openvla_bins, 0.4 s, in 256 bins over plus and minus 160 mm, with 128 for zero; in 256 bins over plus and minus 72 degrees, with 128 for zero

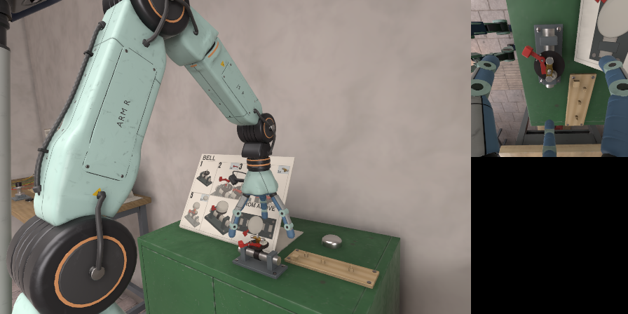R 69 178 692, 7 99 13, 94 -11 32, 142, tips 0 -83 147, 71 41 146, -71 41 147. Base. Camera 387, -7 -99 -13

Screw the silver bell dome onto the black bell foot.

138 126 126 132 120 122 216 128 140 128 117 122 128 138 122 128 128 128 128
